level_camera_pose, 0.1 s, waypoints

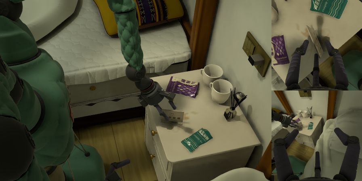R 3 830 425, 74 31 59, 67 -42 -62, 102. L 130 1044 842, 53 84 -11, -14 -5 -99, 54. Camera 1597, 0 74 68, 100 0 0
R501707356574531559567458438102 L532761460553584489486495401054

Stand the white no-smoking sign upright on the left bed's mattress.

L533762460553584489486495401054
